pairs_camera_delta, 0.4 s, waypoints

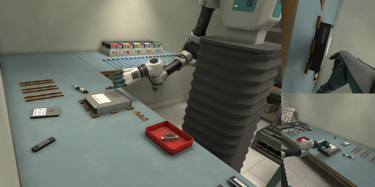R -132 -43 979, -89 23 40, -33 30 -90, 71, tips 15 -12 123, 15 105 124, 6 43 74, -9 40 64, -21 39 59. Base. Camera 1226, 9 -91 -40

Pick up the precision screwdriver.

position x=-49 y=-21 z=+19 rotation rx=-5.0 ry=+9.0 rz=+0.5 grip=-18 thumb thumb_x=+0 thumb_y=+13 thumb_z=+1 index index_x=+0 index_y=-14 index_z=+1 middle middle_x=+0 middle_y=+0 middle_z=+0 ring ring_x=+0 ring_y=+0 ring_z=+1 little little_x=+0 little_y=+0 little_z=+0 | base forward=+0 left=+0 turn_left=-0.1
